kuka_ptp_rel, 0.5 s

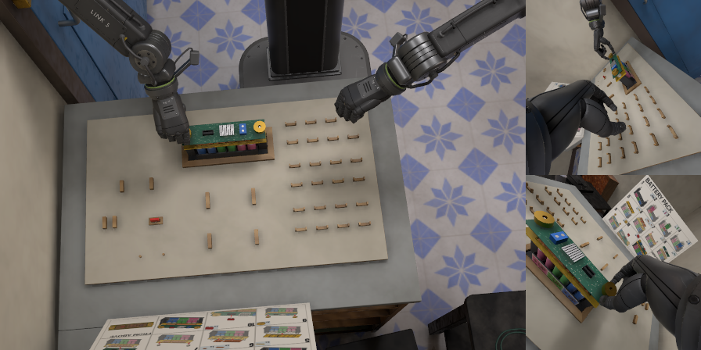R joints 63 75 -106 116 17 -35 73, 426 -300 116, 1 0 -100, 98 19 1, 15, tips 16 21 105, 12 59 106, 5 38 59, -9 35 52, -18 34 48. L joints 57 46 -91 109 69 -29 -21, 423 45 143, 12 -13 -98, -16 98 -15, 13, tips 12 -21 105, 13 -57 105, 6 -37 62, -8 -34 55, -18 -32 50. Torso joints 923. Base. Camera 961 -103 1364, -32 -3 -95, 7 100 -6

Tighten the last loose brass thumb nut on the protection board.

R: GRIP(4.5)
R: SET_thumb({thumb_x -16.5, thumb_y 10.1, thumb_z -0.5})
R: SET_index({index_x 16.0, index_y -9.8, index_z -0.5})
L: GRIP(13.2)
